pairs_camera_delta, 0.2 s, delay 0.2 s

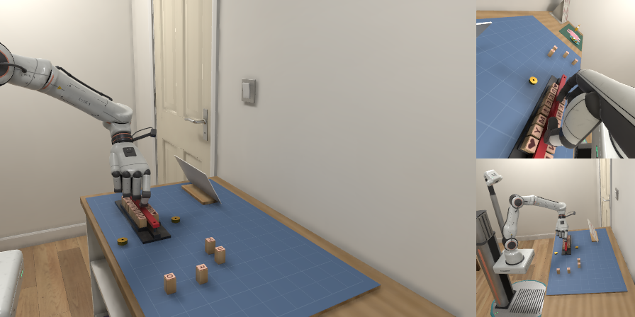R -308 143 1103, -3 98 22, 52 20 -83, 26, tips 23 34 155, 23 100 157, 9 64 89, -14 60 80, -31 59 72. Base. Camera 489, 3 -97 -26

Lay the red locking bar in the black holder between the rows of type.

position x=+0 y=+5 z=+1 grip=-15 thumb thumb_x=+1 thumb_y=+7 thumb_z=-2 index index_x=+1 index_y=-8 index_z=-2 middle middle_x=+0 middle_y=+0 middle_z=+0 ring ring_x=-1 ring_y=+1 ring_z=-1 little little_x=+0 little_y=+0 little_z=+0 | base forward=+0 left=+0 turn_left=+0.0
